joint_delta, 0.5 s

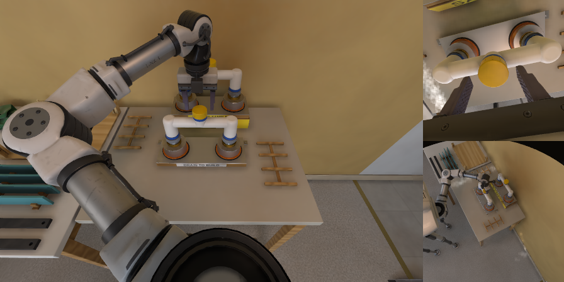R joints -64 102 76 100 -105 -101 135, 718 103 1053, 0 0 -100, 11 -99 0, 71. Torso joints 632. Base. Camera 248 9 1421, 66 8 -75, 11 -99 0

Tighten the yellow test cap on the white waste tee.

R436567433571401484460519 B500500500
